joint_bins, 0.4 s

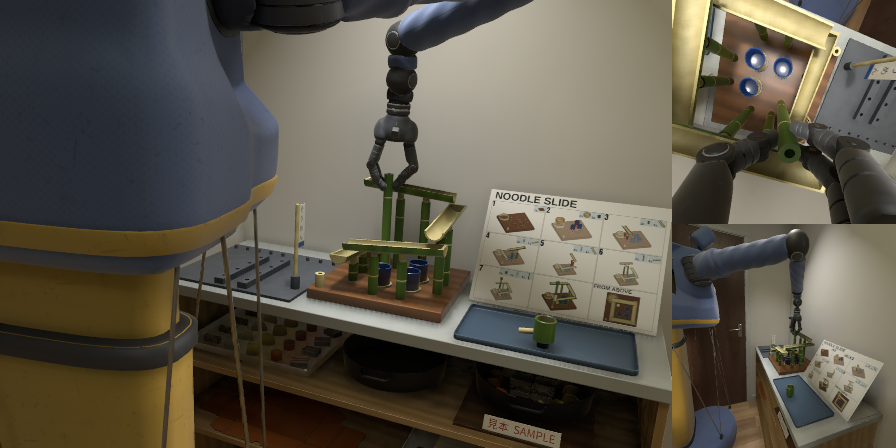R joints 106 46 -118 106 -67 5 56, 759 -291 1075, 5 6 -100, -5 100 6, 9, tips 0 -16 175, 15 16 177, -15 14 178. Torso joints 865. Base. Camera -751 -500 1341, 94 22 -24, 23 -97 3

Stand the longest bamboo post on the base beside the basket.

124 128 127 127 131 125 127 0 128 128 128 128 128 128 128 128 128 128 128 128 128
